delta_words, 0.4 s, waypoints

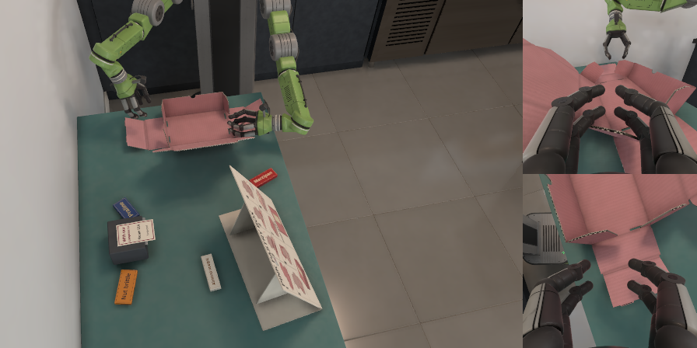R -389 1335 1292, 37 93 -3, -7 -1 -100, 53, tips 18 -35 147, 18 35 147, -18 35 147, -18 -35 147. L -50 1343 1233, -99 14 7, 8 8 99, 14, tips 19 15 147, 18 -15 147, -18 -14 148, -18 15 147. Base. Camera 1428, 3 80 60, 100 -4 0

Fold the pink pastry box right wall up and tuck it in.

R right 1 down 1 near 4 ccw 1 open 20t500487500i500513500m500513500r500487500 L right 1 up 16 away 7 tipaway 0 open 18t500512500i500489499m500487499r500512500 B500500500
